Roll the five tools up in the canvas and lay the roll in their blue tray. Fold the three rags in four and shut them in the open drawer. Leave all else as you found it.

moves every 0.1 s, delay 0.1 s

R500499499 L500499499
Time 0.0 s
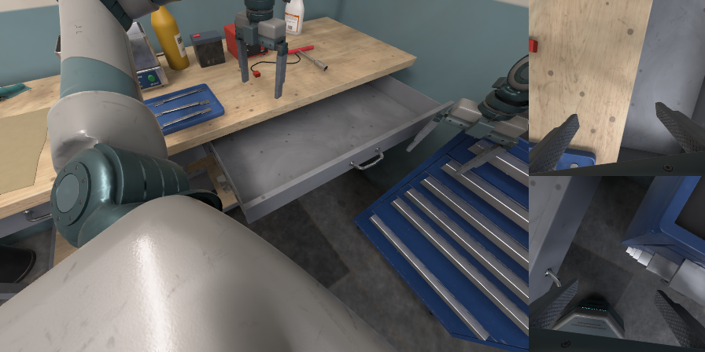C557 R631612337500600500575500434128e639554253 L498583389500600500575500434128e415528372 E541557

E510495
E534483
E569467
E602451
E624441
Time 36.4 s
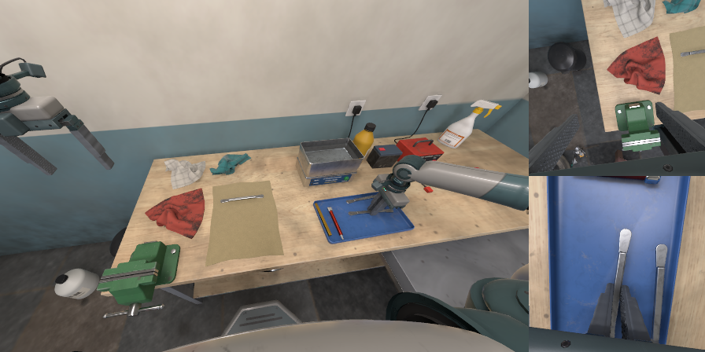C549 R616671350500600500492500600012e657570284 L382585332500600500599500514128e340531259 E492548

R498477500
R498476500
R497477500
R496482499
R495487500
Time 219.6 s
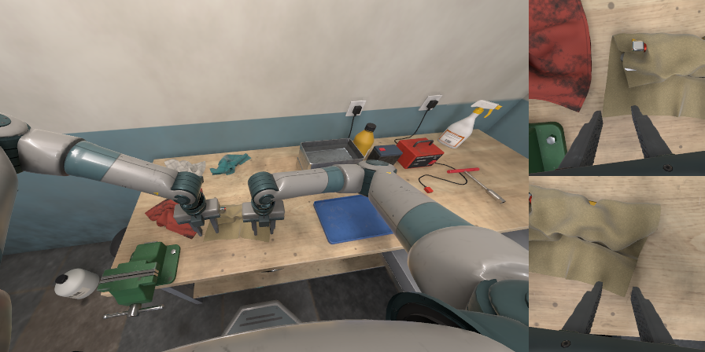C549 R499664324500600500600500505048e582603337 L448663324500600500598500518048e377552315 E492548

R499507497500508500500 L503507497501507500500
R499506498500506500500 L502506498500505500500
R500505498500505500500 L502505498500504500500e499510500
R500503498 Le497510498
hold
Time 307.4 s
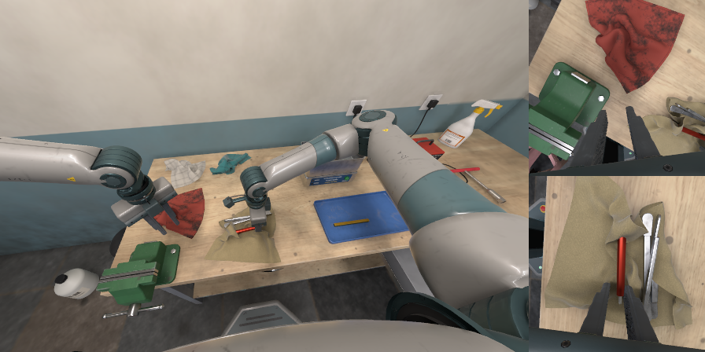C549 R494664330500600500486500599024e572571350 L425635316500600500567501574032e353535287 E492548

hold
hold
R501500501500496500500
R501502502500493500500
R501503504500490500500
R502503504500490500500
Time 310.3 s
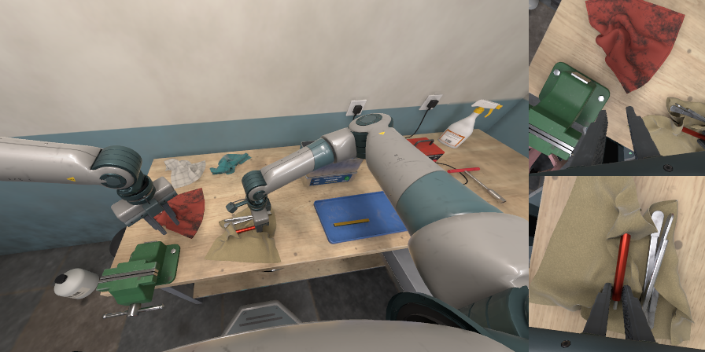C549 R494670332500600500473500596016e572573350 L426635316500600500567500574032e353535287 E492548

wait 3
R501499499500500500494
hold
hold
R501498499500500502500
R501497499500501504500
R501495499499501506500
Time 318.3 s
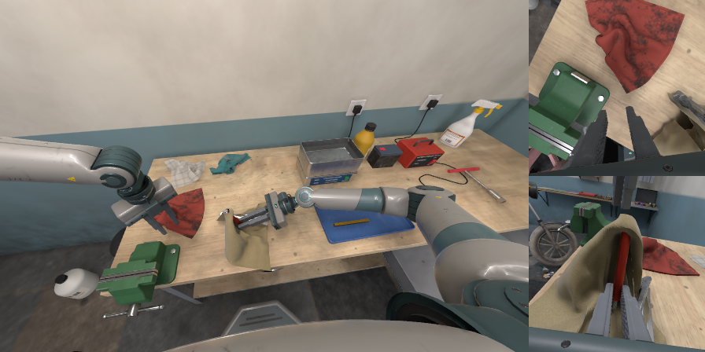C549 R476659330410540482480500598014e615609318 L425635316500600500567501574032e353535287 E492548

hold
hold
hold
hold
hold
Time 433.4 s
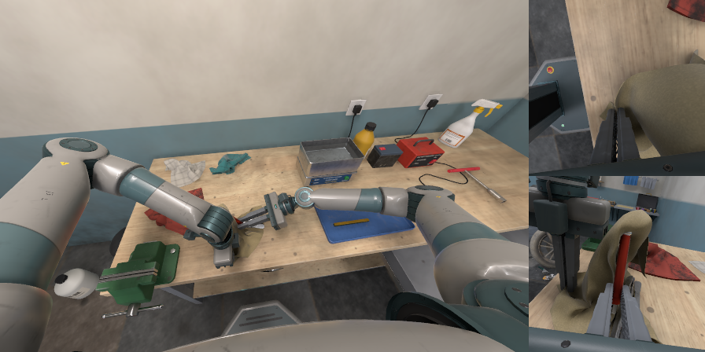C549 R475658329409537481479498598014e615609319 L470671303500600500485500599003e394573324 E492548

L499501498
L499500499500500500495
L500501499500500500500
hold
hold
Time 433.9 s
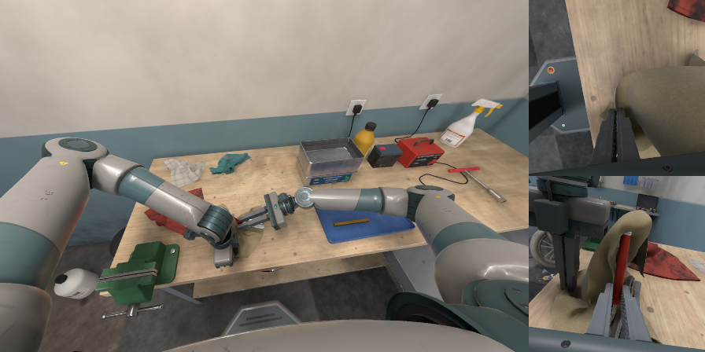C549 R475658329409537481479498598014e615609318 L470671303500600500485500599003e394573323 E492548

hold
L500502499
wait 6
R502497499500500498500 L499495499500500499500
R505494500500501496500 L498488499499500497500
R507492501501501494500 L496480500498500495500
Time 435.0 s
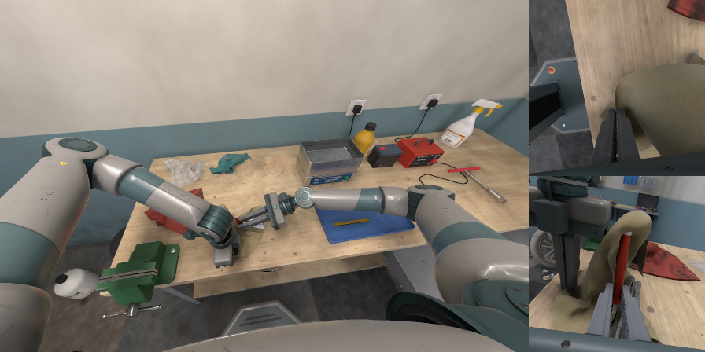C549 R476658329409538481479498598014e615608319 L470671303501600499485501599003e394573324 E492548

R508490501501501493500 L495475500497500494500
R509490500501500492500 L495472500497500493500
R510489500500500492500 L495470500497500493500e473476487
R512491501501500491500 L495470500497500492500e472474485
R513493501501500491500e501465515 L494471501497500492500
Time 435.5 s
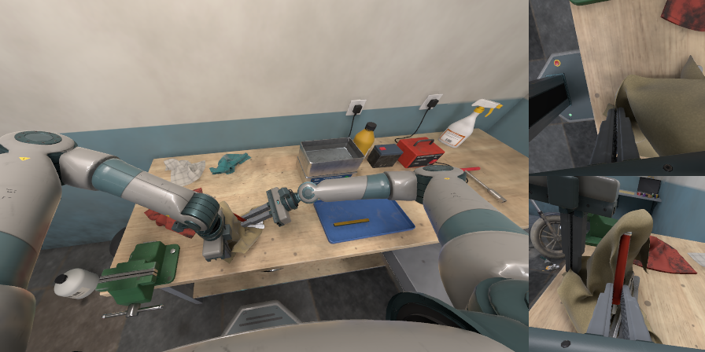C549 R479655330413547483480499598014e616596325 L468662303508600496486505599003e385566319 E492548

R515495502501500491500e500467513 L493473502498500491500
R516496502501500491500 L492474502498500491500
R519497503502500490500 L491474504499500490500
R521497503502500490500 L491474505499499489500
R523497504502500489500 L490474507499499488500
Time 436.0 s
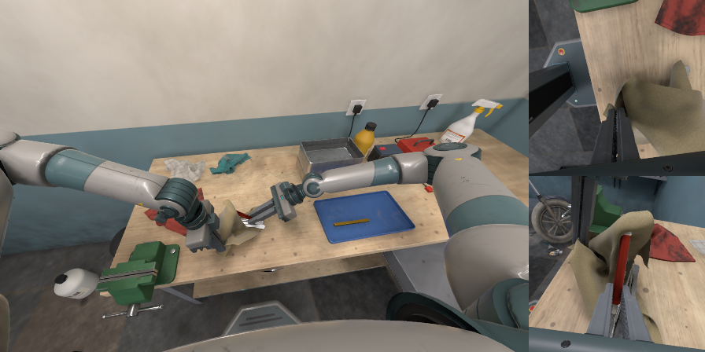C549 R486653331421559484481500598014e617581330 L465649305522597493487510599003e372557311 E492548

R523497505502500489500 L489475508500499487500
R524498505502500489500e504478502 L489476509500500487500
R524498505502500490500e505478501 L489477509500500487500
R524498505502500490500 L489478510500500487500
R524498504502499490500 L490479510501499488500
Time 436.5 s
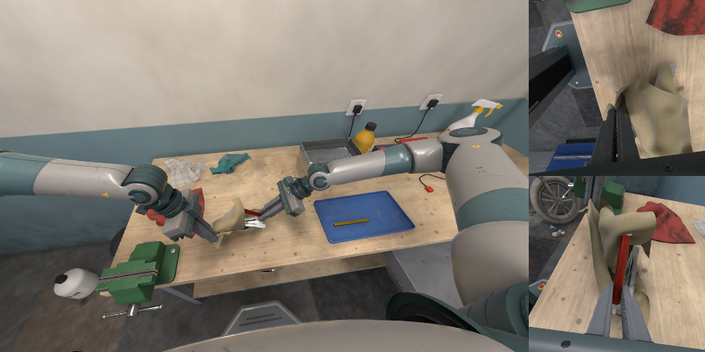C549 R497653334431571487481500598014e620571331 L461639309540592493488513599003e357553296 E492548

R524499503502499490500 L491480511502499488500
R524500503502499491500 L492481512502499488500
R524500504502500491500 L492482513503499488500
R524500504502500491500 L492482515504498487500
R524500504502500490500 L492482517506498487500
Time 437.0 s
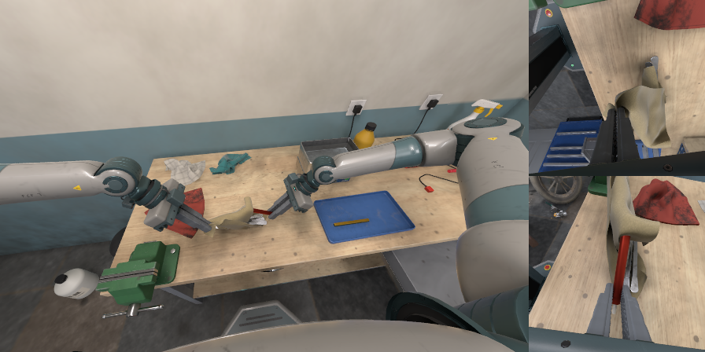C549 R506653336442580488480500598014e622565331 L457632314555584496489512599003e347554282 E492548

R525500504502500490500 L492482518507497487500
R524501503502500491500 L492483518507497488500
R524501503502500491500e502488499 L492484518507497488500e490507477
R522501503502500492500e502488500 L493485516506498489500e492506480
R520501503501500493500 L494487515506498490500e494507484
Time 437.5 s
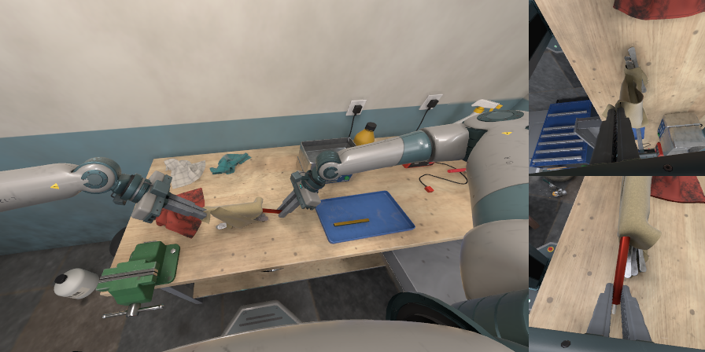C549 R516653338453588491481500598014e624560330 L454625322569572505487505599003e341557270 E492548

R516501502501500494500 L495489512505498492500e495506487
R513500502501499495500 L496491510505498493500e497506490
R509499501
L499496502
R502500499500500500500
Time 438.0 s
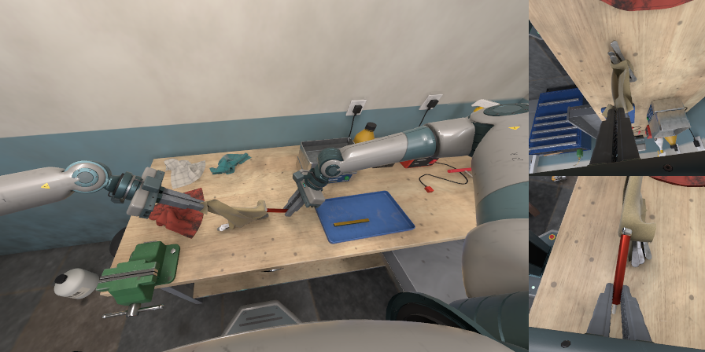C549 R522654340460591492480500598014e624556330 L452621327576564511485500599003e339559264 E492548

hold
hold
hold
hold
hold
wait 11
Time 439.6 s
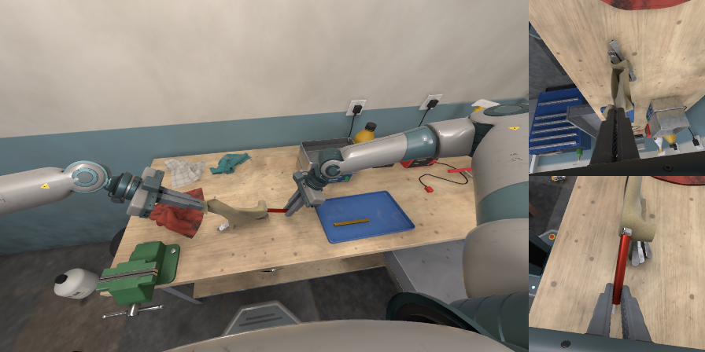C549 R522654340460591492480500598014e625557329 L452621327576564511485500599003e339559264 E492548

hold
hold
hold
hold
hold
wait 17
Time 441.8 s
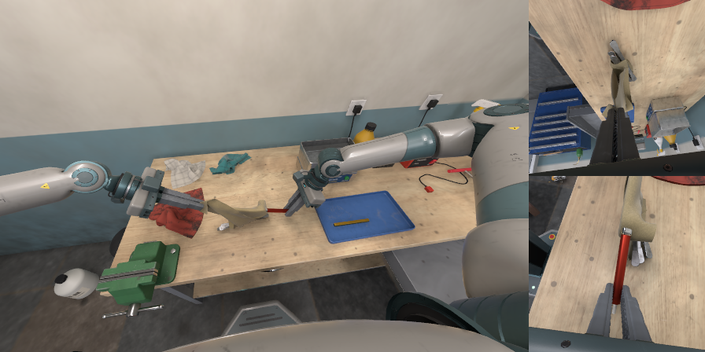C549 R522654340460591492480500598014e625557330 L452621327576564511485500599003e339559264 E492548

hold
hold
hold
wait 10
L498498498
L496496498
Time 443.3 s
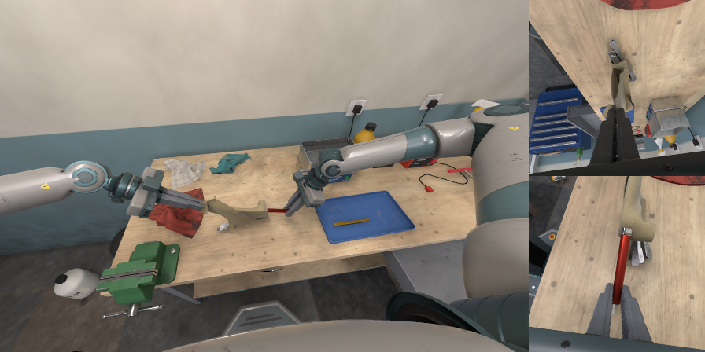C549 R522654340460591492480500598014e625557329 L452621327576564511485500599003e339559264 E492548

L494495497
L494495497
hold
L497498498
hold
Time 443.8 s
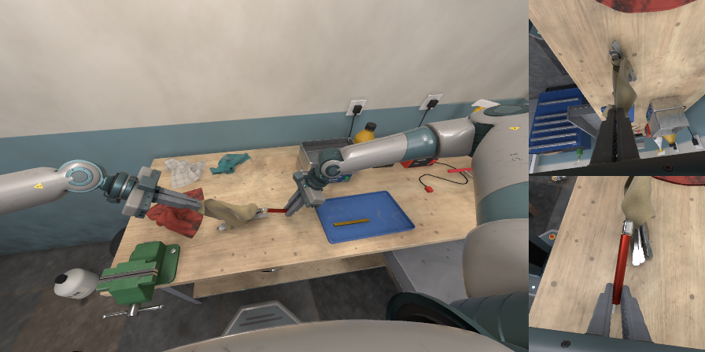C549 R522654340460591492480500598014e625557330 L450620326576564511485500599003e338559262 E492548

hold
hold
hold
L500498499
L498497499
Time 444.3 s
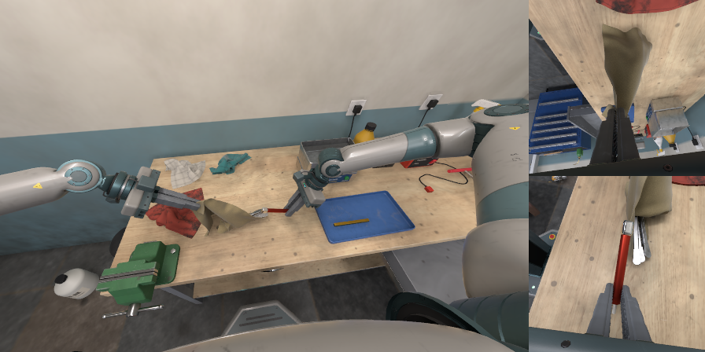C549 R522654340460591492480500598014e625557329 L449620326576564511485500599003e338559261 E492548

L496496498
L495496498
L495496497
L496497498
hold
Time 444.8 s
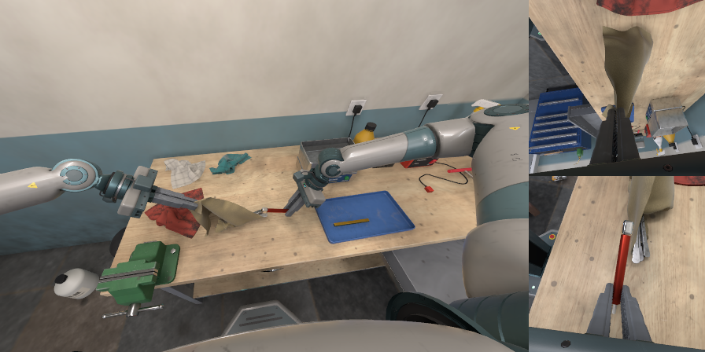C549 R522654340460591492480500598014e625557329 L448619326576564511485500599003e338559260 E492548

L499498499
hold
hold
hold
hold
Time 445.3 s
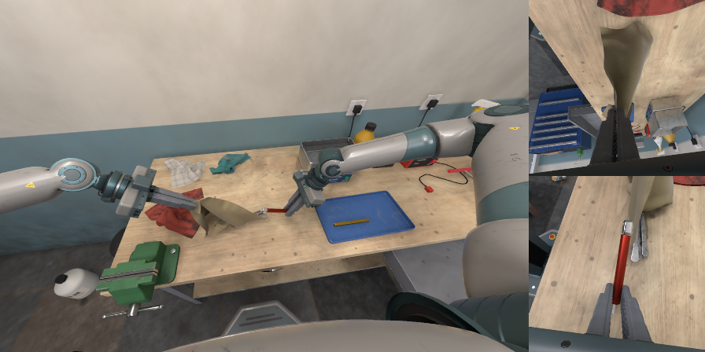C549 R522654340460591492480500598014e625557329 L447619326576564511485500599003e337559259 E492548

hold
L498498498
L496497498
L494496498
L494496498
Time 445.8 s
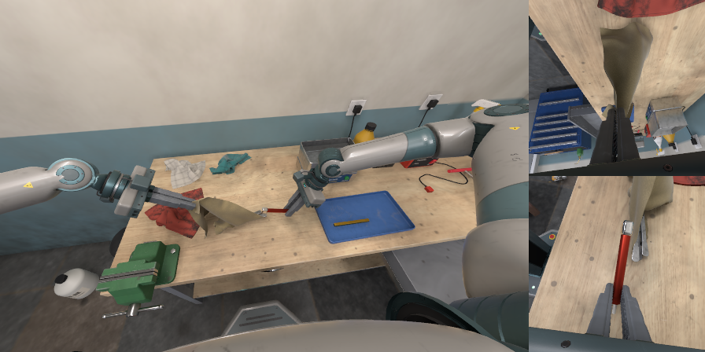C549 R522654340460591492480500598014e625557329 L446619326576564511485500599003e337559258 E492548

L496496498
hold
hold
hold
hold
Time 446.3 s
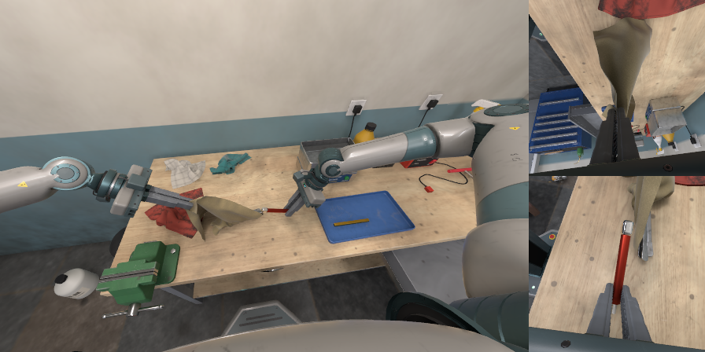C549 R522654340460591492480500598014e625557330 L445618326576564511485500599003e337558257 E492548

hold
L499498498
L497497498
L495496497
L494496497
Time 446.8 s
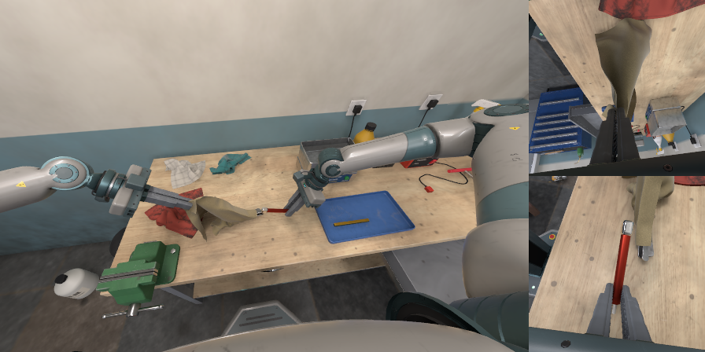C549 R522654340460591492480500598014e625557329 L444618326576564511485500599003e337558256 E492548

hold
hold
L500498499
hold
hold
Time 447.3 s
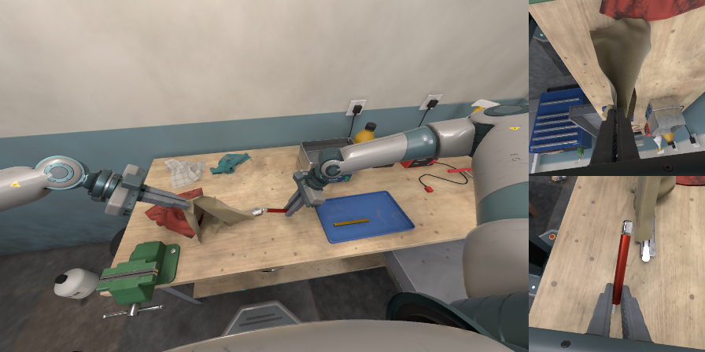C549 R522654340460591492480500598014e625557330 L443617325576564511485500599003e336558255 E492548

hold
hold
hold
L499498498
L496497498
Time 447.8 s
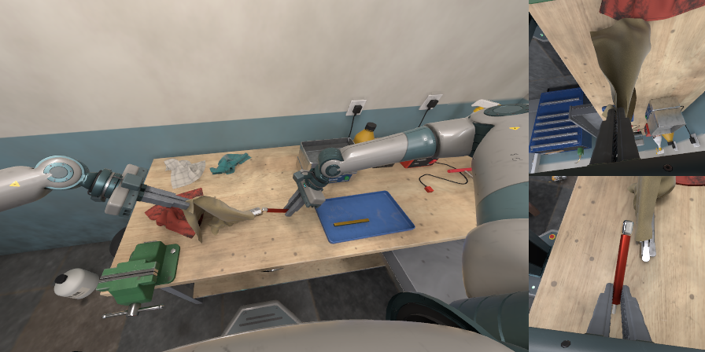C549 R522654340460591492480500598014e625557330 L443617325576564511485500599003e336558255 E492548

L494496498
L494496498
L496497498
hold
hold
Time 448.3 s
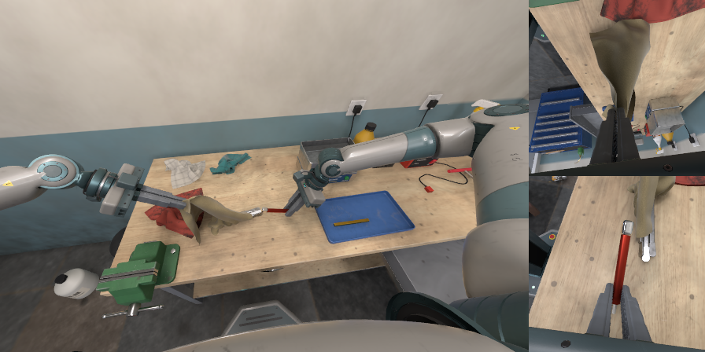C549 R522654340460591492480500598014e625557330 L441616325576564511485500599003e336558253 E492548

hold
hold
L499498498
L496497498
L494495498
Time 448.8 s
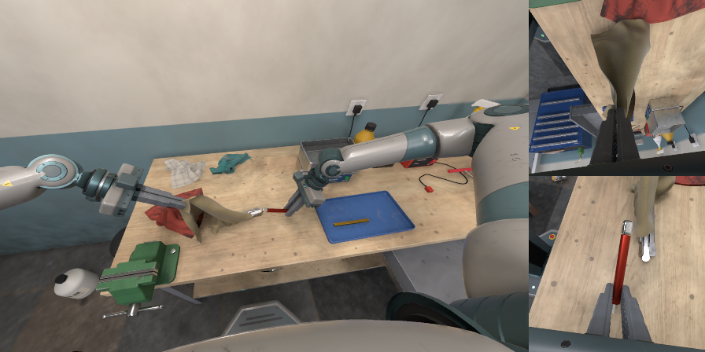C549 R522654340460591492480500598014e625557329 L440616325576564511485500599003e336558253 E492548

L494495498
hold
hold
R501499499 L500499499
hold
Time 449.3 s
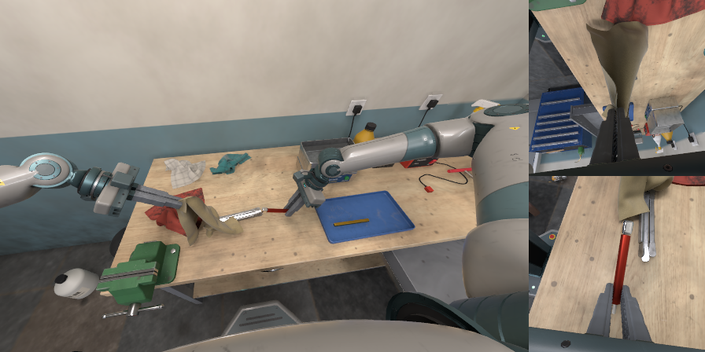C549 R522654340460591492480500598014e625557330 L439615325576564511485500599003e335558251 E492548

hold
hold
L499498498
L497497498
L495496498
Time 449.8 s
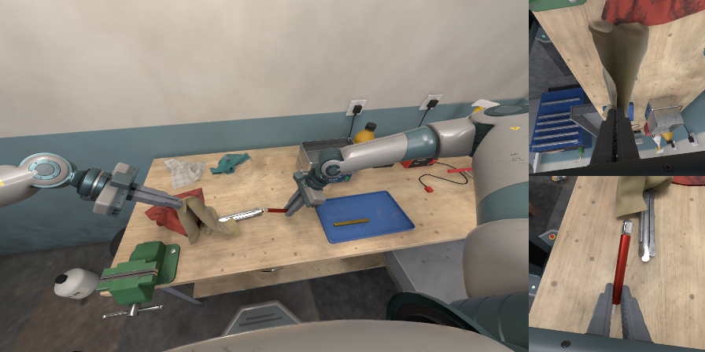C549 R522654340460591492480500598014e625557329 L438615324576564511485500599003e335558251 E492548

L494496498
hold
L498498498
hold
hold
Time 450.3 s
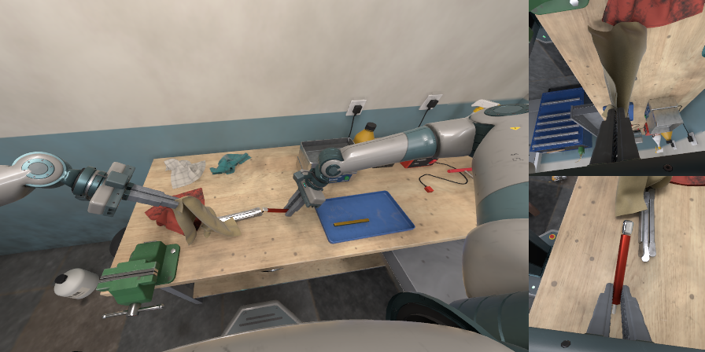C549 R522654340460591492480500598014e625557330 L436614324576564511485500599003e335557249 E492548

hold
hold
hold
hold
L502499499
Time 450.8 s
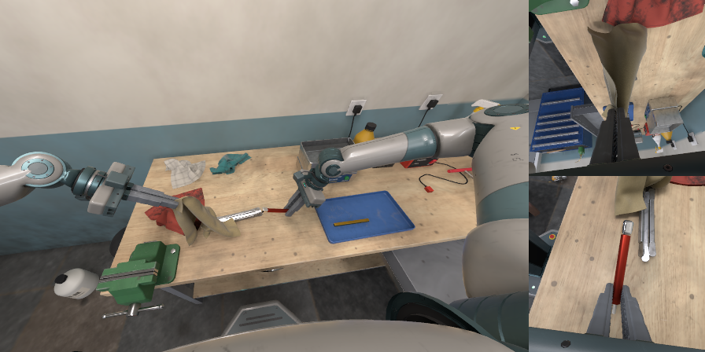C549 R522654340460591492480500598014e625557329 L436614324576564511485500599003e335557249 E492548

hold
hold
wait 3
L498497499
L496496498
L494495498
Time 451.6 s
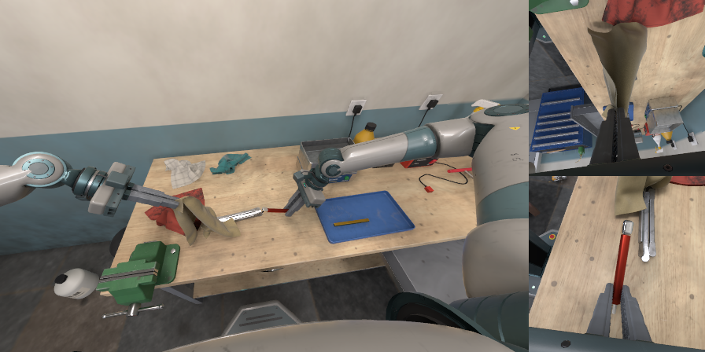C549 R522654340460591492480500598014e625557329 L436614324576564511485500599003e335557249 E492548

L495496498
L496497498
hold
hold
hold
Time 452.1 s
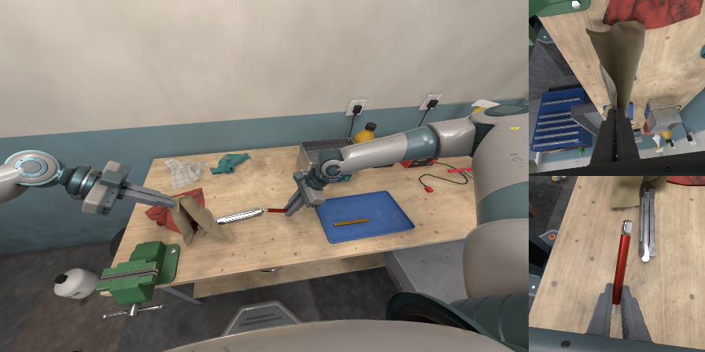C549 R522654340460591492480500598014e625557330 L434612324576564511485500599003e335557247 E492548

hold
L499498498
L497497498
L495496498
L495496498
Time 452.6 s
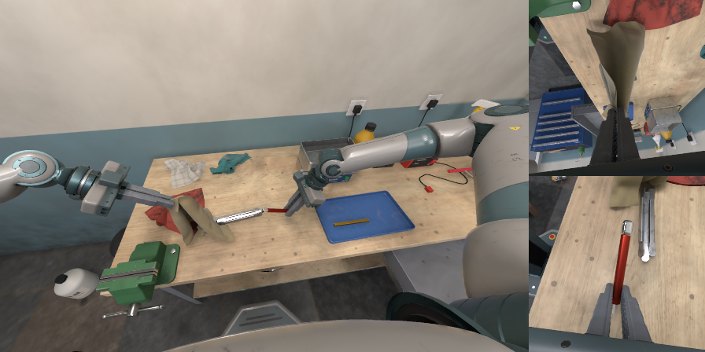C549 R522654340460591492480500598014e625557329 L434612323576564511485500599003e334557246 E492548

L496497498
hold
hold
hold
hold
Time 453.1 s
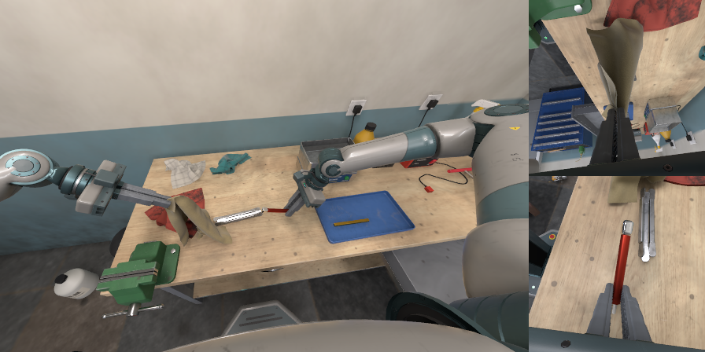C549 R522654340460591492480500598014e625557330 L432611323576564511485500599003e334557245 E492548

hold
L499498498
L497497498
L495496498
L494496498
